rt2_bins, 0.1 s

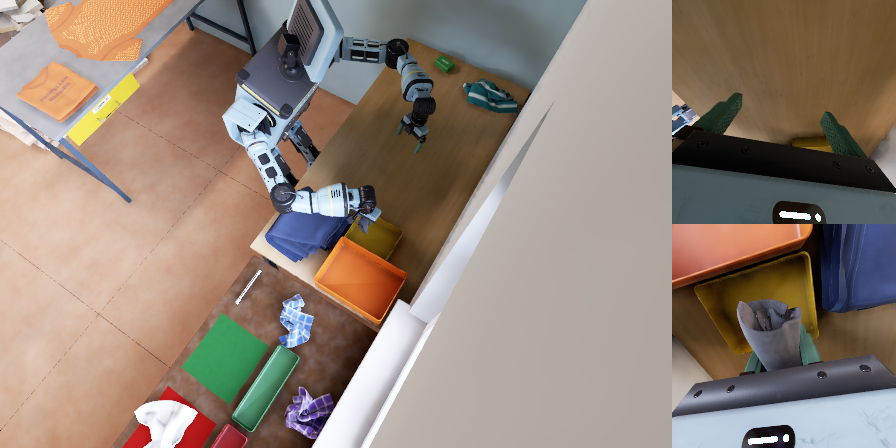R 602 -260 141, 3 1 -100, -100 2 -3, 32. L 574 149 181, -9 -23 -97, 93 -38 0, 110. Base. Camera 905 -884 1725, -23 31 -92, 84 54 -3

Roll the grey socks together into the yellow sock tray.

0 140 127 125 129 127 130 181 128 128 128 128 128 128 0 128 128 128
